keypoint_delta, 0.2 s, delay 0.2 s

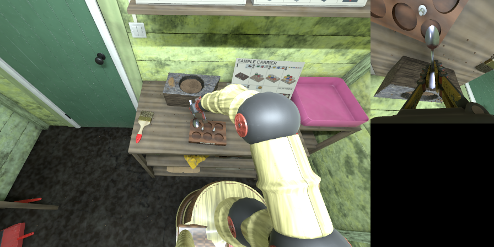R 52 805 569, -17 86 47, -93 2 -37, 10. Base. Head 2 60. Camera 1718, 0 86 50, 100 0 0

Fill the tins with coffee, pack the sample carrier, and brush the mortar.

R501507499496508483515508490 B500500500
